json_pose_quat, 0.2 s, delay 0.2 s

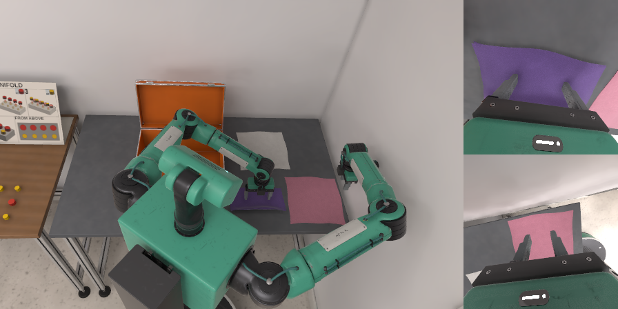R 746 -292 156, 9 -11 -99, -82 -58 -1, 41. L 544 6 17, -1 -1 -100, 60 -80 0, 95. Base. Camera -278 -287 1329, 56 31 -77, 56 -83 8
{"right": {"position": [0.746, -0.292, 0.156], "rotation": [0.028, 0.885, -0.460, 0.064], "gripper": 0.041}, "left": {"position": [0.544, 0.006, 0.017], "rotation": [0.002, 0.949, 0.315, -0.006], "gripper": 0.095}, "base": [0.000, 0.000, 0.000]}

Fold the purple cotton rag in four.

{"left": {"position": [0.544, 0.005, 0.010], "rotation": [0.001, 0.949, 0.315, -0.005]}, "base": [0.000, 0.000, -0.001]}
